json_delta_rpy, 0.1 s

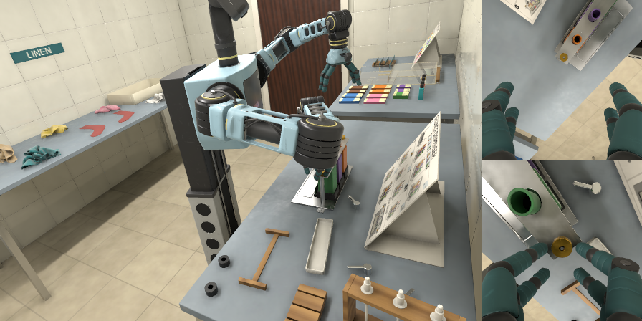R 297 -31 151, 0 0 -100, 64 -77 0, 33, tips 19 -25 131, 19 25 131, -19 24 131, -19 -24 131. L 378 278 347, 0 0 -100, -93 -36 0, 112, tips 19 66 131, 19 -67 131, -19 -66 131, -19 66 131. Base. Camera 365 -917 686, -30 84 -46, 95 25 -17

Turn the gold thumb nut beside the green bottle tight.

{"right": {"position": {"x": 2.0, "y": -2.2, "z": 0.3}, "rotation": {"roll": 0.0, "pitch": 0.0, "yaw": 8.2}}}
